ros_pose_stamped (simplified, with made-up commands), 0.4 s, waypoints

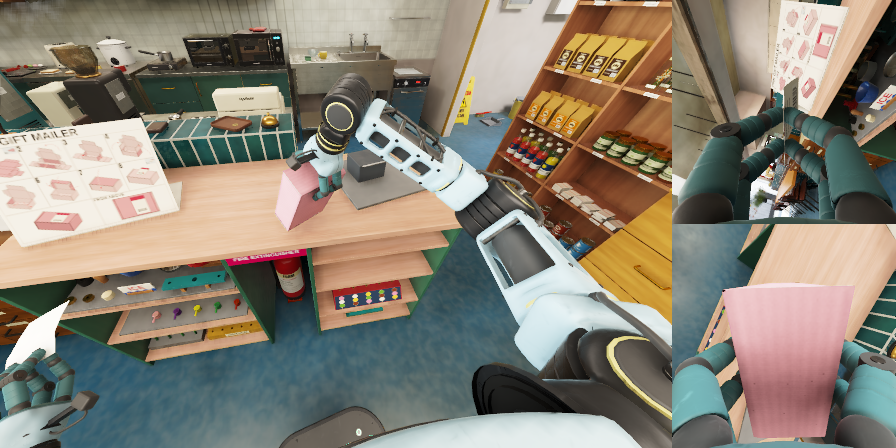R 578 -128 1076, 44 19 -88, 81 33 48, 63, tips 18 -38 131, 19 42 131, -19 41 131, -19 -37 131. L 395 423 952, 95 27 17, 22 -15 -96, 0, tips 19 5 131, 19 -6 130, -19 -5 130, -19 7 130. Base. Head -20 45. Camera 130 -26 1386, 66 -24 -71, -34 -94 0
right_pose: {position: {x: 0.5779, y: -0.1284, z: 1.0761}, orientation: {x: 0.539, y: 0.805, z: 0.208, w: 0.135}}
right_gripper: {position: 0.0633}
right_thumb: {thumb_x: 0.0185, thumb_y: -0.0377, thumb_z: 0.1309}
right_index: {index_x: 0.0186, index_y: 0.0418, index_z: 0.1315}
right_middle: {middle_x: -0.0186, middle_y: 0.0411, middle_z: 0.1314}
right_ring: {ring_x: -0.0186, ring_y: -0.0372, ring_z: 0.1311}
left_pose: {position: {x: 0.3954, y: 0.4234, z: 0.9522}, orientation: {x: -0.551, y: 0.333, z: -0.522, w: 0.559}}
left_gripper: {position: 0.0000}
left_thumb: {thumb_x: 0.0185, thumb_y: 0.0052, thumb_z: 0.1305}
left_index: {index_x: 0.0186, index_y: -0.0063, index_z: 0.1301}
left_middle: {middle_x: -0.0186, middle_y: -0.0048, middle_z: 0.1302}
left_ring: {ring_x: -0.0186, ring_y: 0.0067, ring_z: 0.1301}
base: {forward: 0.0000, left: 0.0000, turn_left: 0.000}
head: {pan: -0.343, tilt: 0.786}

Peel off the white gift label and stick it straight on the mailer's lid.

right_pose: {position: {x: 0.6381, y: -0.1268, z: 1.0588}, orientation: {x: 0.579, y: 0.766, z: 0.223, w: 0.168}}
right_gripper: {position: 0.0488}
right_thumb: {thumb_x: 0.0185, thumb_y: -0.0223, thumb_z: 0.1289}
right_index: {index_x: 0.0186, index_y: 0.0130, index_z: 0.1265}
right_middle: {middle_x: -0.0186, middle_y: 0.0179, middle_z: 0.1276}
right_ring: {ring_x: -0.0186, ring_y: -0.0107, ring_z: 0.1251}
left_pose: {position: {x: 0.3947, y: 0.4230, z: 0.9524}, orientation: {x: -0.547, y: 0.334, z: -0.526, w: 0.559}}
left_thumb: {thumb_x: 0.0185, thumb_y: -0.0028, thumb_z: 0.1265}
left_index: {index_x: 0.0186, index_y: 0.0081, index_z: 0.1227}
left_middle: {middle_x: -0.0186, middle_y: 0.0085, middle_z: 0.1224}
left_ring: {ring_x: -0.0186, ring_y: -0.0070, ring_z: 0.1235}
base: {forward: 0.0005, left: -0.0003, turn_left: 0.000}
